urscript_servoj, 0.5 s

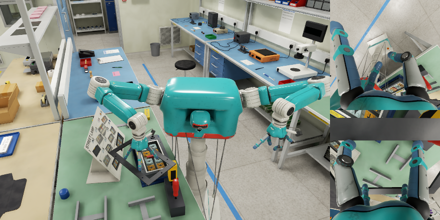R joints 108 79 -103 124 -73 73 -128, 373 -287 253, 0 -1 -100, 99 13 0, 126, tips 0 -78 119, 77 0 122, 0 77 122, -77 0 122. L joints 109 99 -92 134 -66 86 74, 301 340 310, -1 0 -100, 94 34 -1, 22, tips 0 18 123, 95 0 110, 0 -18 124, -96 0 108. Torso joints 531. Base. Camera 1231 -52 1071, -84 -11 -53, -11 99 -3
servoj([1.8815, 1.3772, -1.7952, 2.1601, -1.2804, 1.2753, -2.2277]) # right
rq_move(0) # right
set_thumb([0.000, -0.078, 0.119]) # right
set_index([0.077, 0.000, 0.122]) # right
set_middle([0.000, 0.077, 0.122]) # right
set_ring([-0.077, 0.000, 0.122]) # right
servoj([1.8965, 1.7202, -1.6108, 2.3422, -1.1569, 1.4962, 1.2967]) # left
rq_move(210) # left
set_thumb([0.000, 0.018, 0.123]) # left
set_index([0.095, 0.000, 0.110]) # left
set_middle([0.000, -0.018, 0.124]) # left
set_ring([-0.096, 0.000, 0.108]) # left
set_torso([0.531])
set_base([0.000, 0.000, 0.0000])

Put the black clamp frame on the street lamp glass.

servoj([1.8978, 1.2796, -1.7252, 2.3156, -1.2787, 1.2483, -2.3530]) # right
rq_move(1) # right
set_thumb([0.000, -0.085, 0.115]) # right
set_index([0.096, 0.000, 0.101]) # right
set_middle([0.000, 0.096, 0.101]) # right
set_ring([-0.096, 0.000, 0.101]) # right
servoj([1.8959, 1.7197, -1.6113, 2.3433, -1.1582, 1.4946, 1.2979]) # left
set_thumb([0.000, 0.017, 0.123]) # left
set_index([0.097, 0.000, 0.108]) # left
set_ring([-0.096, 0.000, 0.109]) # left
set_base([0.000, 0.000, -0.0007])
